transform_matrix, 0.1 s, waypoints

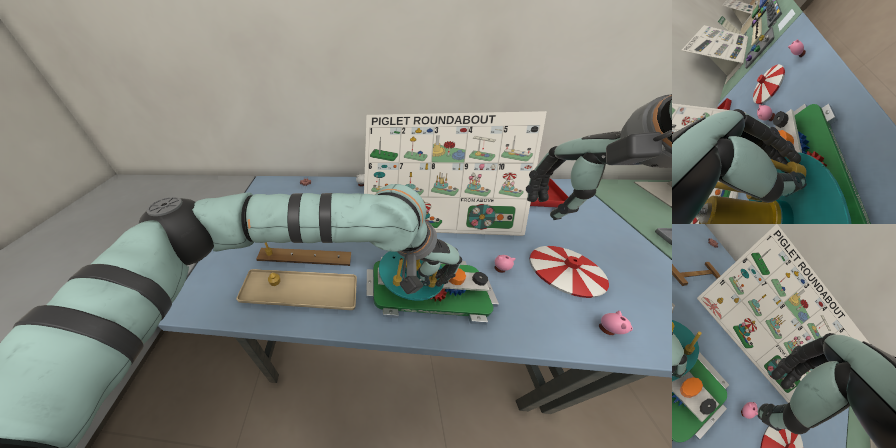R 544 -215 254, -1 0 -100, 99 17 0, 27, tips 13 19 104, 20 58 105, 5 58 105. L 522 -97 79, 5 0 -100, -40 92 -2, 9, tips 13 -27 104, 20 -47 106, 5 -50 105. Base. Head 11 26. Camera 229 16 469, 73 17 -67, 18 -98 -5
right matrix: -0.166 0.986 -0.005 0.544 0.986 0.166 0.004 -0.215 0.005 -0.005 -1.000 0.254; gripper: 0.027; thumb: 0.013 0.019 0.104; index: 0.020 0.058 0.105; middle: 0.005 0.058 0.105
left matrix: -0.915 -0.400 0.048 0.522 -0.400 0.916 0.000 -0.097 -0.044 -0.019 -0.999 0.079; gripper: 0.009; thumb: 0.013 -0.027 0.104; index: 0.020 -0.047 0.106; middle: 0.005 -0.050 0.105
base: 0.000 0.000 0.000
head: 0.189 0.457

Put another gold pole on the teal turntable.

right matrix: -0.173 0.985 -0.002 0.545 0.985 0.173 0.005 -0.215 0.005 -0.001 -1.000 0.254
left matrix: -0.916 -0.399 0.048 0.522 -0.400 0.917 0.000 -0.097 -0.044 -0.019 -0.999 0.079; gripper: 0.015; thumb: 0.013 -0.023 0.105; index: 0.020 -0.051 0.105; middle: 0.005 -0.052 0.105
base: -0.001 0.001 0.000
